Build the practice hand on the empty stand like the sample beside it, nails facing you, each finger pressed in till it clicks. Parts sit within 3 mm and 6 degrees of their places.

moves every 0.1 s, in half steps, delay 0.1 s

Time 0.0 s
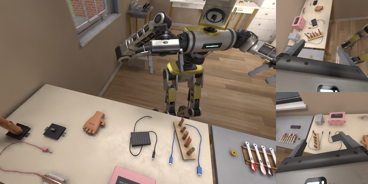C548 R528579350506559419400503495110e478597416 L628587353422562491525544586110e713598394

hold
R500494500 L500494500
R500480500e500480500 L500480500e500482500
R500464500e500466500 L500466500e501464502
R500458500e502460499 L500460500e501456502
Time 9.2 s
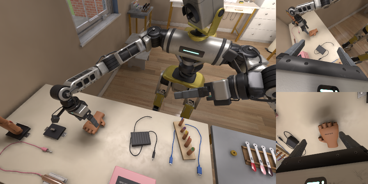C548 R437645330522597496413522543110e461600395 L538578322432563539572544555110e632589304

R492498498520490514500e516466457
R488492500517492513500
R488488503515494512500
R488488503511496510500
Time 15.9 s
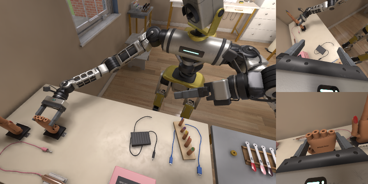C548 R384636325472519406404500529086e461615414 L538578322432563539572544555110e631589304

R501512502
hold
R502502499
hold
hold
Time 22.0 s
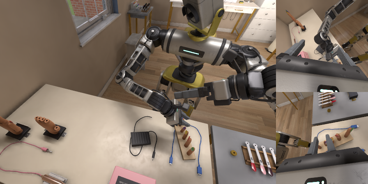C548 R560634325576564491483508402026e480621387 L538578322432563539572544555110e631589304

R473544505500496500500
R479548504
R492548502
R504546500e515522512
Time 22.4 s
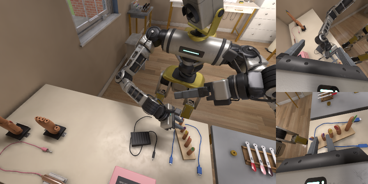C548 R555644326576564493484508402026e479624391 L538578322432563539572544555110e631589304

R515538498
R521530499
R522522498
R521518499
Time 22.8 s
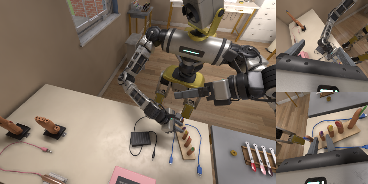C548 R558652326576564493485508402026e482628393 L538578322432563539572544555110e632589304

R513512499
R508506498
hold
hold
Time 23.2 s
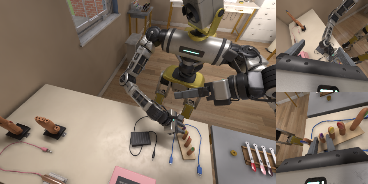C548 R561654326576564493484508402026e484629392 L538578322432563539572544555110e632589304

hold
R498500501500500500474
hold
R501500502
hold
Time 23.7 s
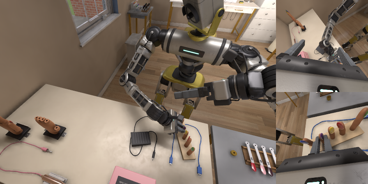C548 R561654326576564493484508402014e484629392 L538578322432563539572544555110e632589304

hold
hold
R500496500
R500490500
R499478498
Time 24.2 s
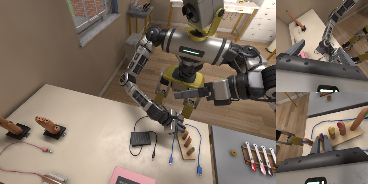C548 R561654326576564493484508402014e484629392 L538578322432563539572544555110e632589304

R499462498
R493452500500502500500
R479450501500508500500
R453458500500518500500
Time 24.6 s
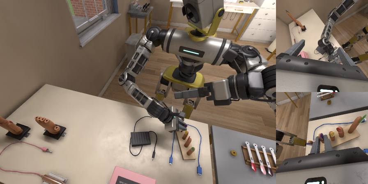C548 R561647326576564492484508402014e482626391 L538578322432562539572544555110e632589304

R426470501500530500500
R407478501499538498500
R398482502499542498500
R393484502502544499500
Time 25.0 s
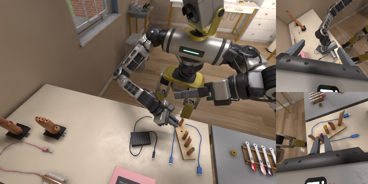C548 R546639326573564477464507407014e473624400 L538578322432562539572544555110e632589304

R391486501502544499500
R389484502500544500500
R389484502500544500500
R389484502500544500500
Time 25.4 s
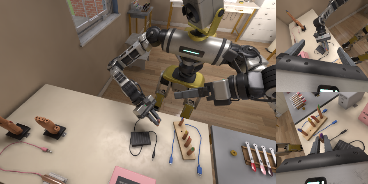C548 R522636326562564454436508424014e463620416 L538578322432562539572544555110e632589304

R389484502500544500500
R390484504500546500500
R388484505500546500500
R387484506500544500500
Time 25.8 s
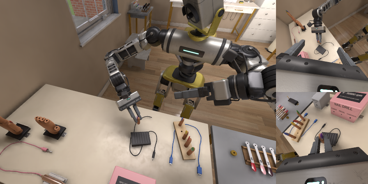C548 R498632327543564436414508450014e458614430 L538578322432562539572544555110e632589304

R387484506500544500500
R387484506500544500500
R387484506500544500500
R385486507500544500500
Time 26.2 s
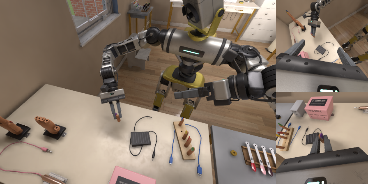C548 R473629328520564425402509481014e455607440 L538578322432562539572544555110e632589304

R386484509500546500500
R387484511500546500500
R387482511501544502500
R385484512501544502500
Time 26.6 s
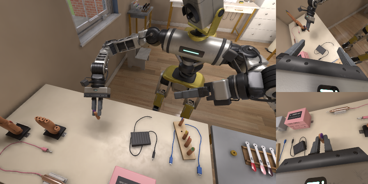C548 R448625330495564423401509514014e454604443 L538578322432562539572544555110e632589304

R385484512500544500500
R388484512500544500500
R388484512500546500500
R389484514500546500500
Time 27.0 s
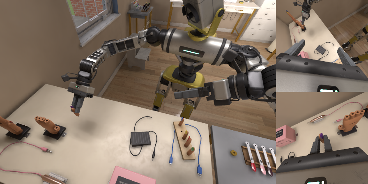C548 R423622332470564429411509545014e454603440 L538578322432563539572544555110e632589304

R389484514500544500500
R390484516501544502500
R393488514501542502500
R407492512501534502500
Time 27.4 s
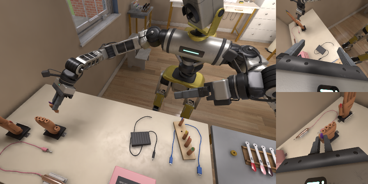C548 R399618335449564443432509572014e453604431 L538578322432563539572544555110e632589304

R426500510500522500500
R449504505500510500500
R472506501501504502500
R489504497
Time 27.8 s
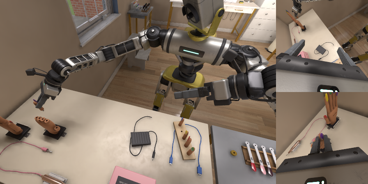C548 R382618337439564453446509583014e453602422 L538578322432563539572544555110e632589304

R497502499
hold
hold
hold
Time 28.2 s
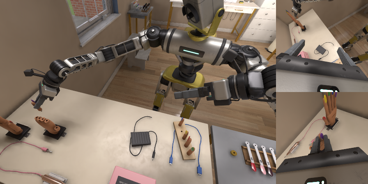C548 R381618337438564454446509584014e453602421 L538578322432563539572544555110e632589304

hold
R495500491
R490500483
R485500472499502498500
R483500468
